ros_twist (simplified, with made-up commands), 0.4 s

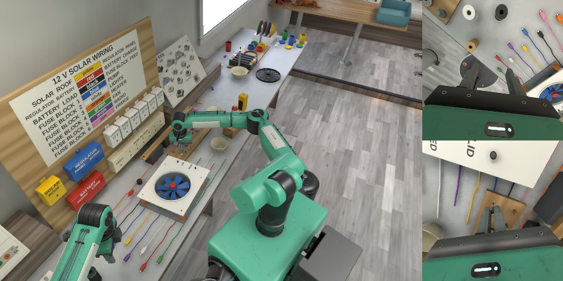R 717 -238 65, 0 0 -100, 70 72 0, 8. L 409 334 254, 0 1 -100, 76 -65 -1, 56. Base. Camera -97 416 1160, 48 -52 -70, -73 -68 1

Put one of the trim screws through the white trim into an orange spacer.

right_twist: {linear: {x: 0.002, y: 0.000, z: 0.129}, angular: {x: 0.00, y: 0.00, z: 0.00}}
right_gripper: {position: 0.000}
left_twist: {linear: {x: -0.001, y: 0.000, z: 0.000}, angular: {x: 0.00, y: 0.00, z: 0.00}}
left_gripper: {position: 0.056}
cmd_vel: {linear: {x: 0.000, y: 0.000}, angular: {z: 0.000}}
